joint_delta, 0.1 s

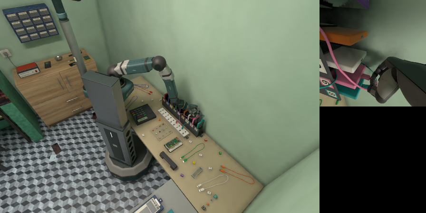R joints 76 65 99 -51 -63, 198 -646 192, -37 -74 -56, 86 -50 10, 0, tips 17 42 105, 20 49 107, 6 44 64. Torso joints 806. Base. Camera -754 -691 1249, 64 26 -73, 39 -92 1

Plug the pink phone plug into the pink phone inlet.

R499514494481485501t505521484i505480483m500501499 B500500500
